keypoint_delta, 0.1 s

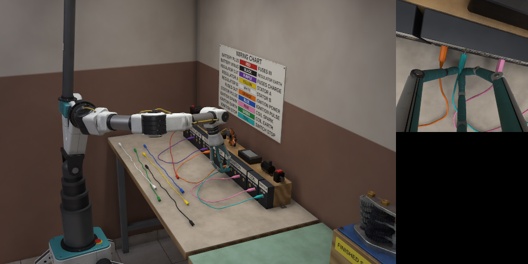R 125 943 2031, 23 97 -1, 11 -3 -99, 3, tips 0 -14 199, 4 2 200, -4 2 199. Base. Camera 997, 0 34 94, 100 0 0

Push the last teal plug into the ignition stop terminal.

R508499503500499504501499495t500511496i484492493m516492493 B500500500
